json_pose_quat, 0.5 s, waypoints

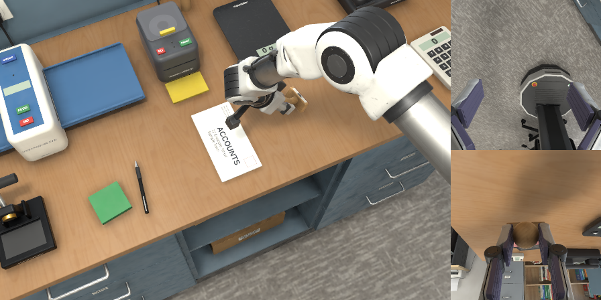R 515 -582 84, -30 -46 -83, 83 -55 1, 30. L 680 247 138, 0 0 -100, 0 -100 0, 96. Camera 405 4 1033, 18 -40 -90, -93 -36 -3
{"right": {"position": [0.515, -0.582, 0.084], "rotation": [0.138, 0.845, 0.452, -0.252], "gripper": 0.030}, "left": {"position": [0.680, 0.247, 0.138], "rotation": [0.000, -1.000, 0.000, 0.001], "gripper": 0.096}}

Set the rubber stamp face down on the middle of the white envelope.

{"right": {"position": [0.569, -0.532, 0.117], "rotation": [-0.005, 0.897, 0.442, 0.012], "gripper": 0.020}, "left": {"rotation": [0.000, -1.000, 0.000, 0.000]}}
